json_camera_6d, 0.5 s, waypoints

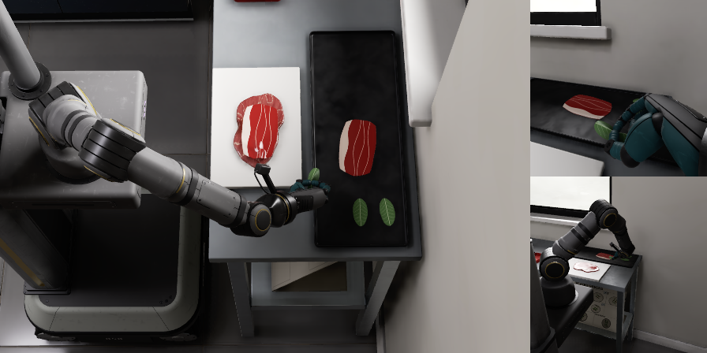R 97 13 1779, 10 -34 93, 99 12 -7, 0, tips 16 30 91, 16 41 91, 5 38 53. Base. Camera 1707, -2 -38 -93
{"arm": {"position": [0.097, 0.013, 1.779], "rotation": [0.085, -0.932, -0.353, 0.991, 0.115, -0.065], "gripper": 0.000, "thumb": [0.016, 0.030, 0.091], "index": [0.016, 0.041, 0.091], "middle": [0.005, 0.038, 0.053]}, "base": [0.000, 0.000, 0.000]}

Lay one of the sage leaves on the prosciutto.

{"arm": {"position": [0.022, -0.091, 1.810], "rotation": [0.095, -0.933, -0.346, 0.990, 0.127, -0.069], "gripper": 0.000, "thumb": [0.016, 0.039, 0.086], "index": [0.018, 0.032, 0.085], "middle": [0.005, 0.038, 0.053]}, "base": [0.000, 0.001, 0.000]}
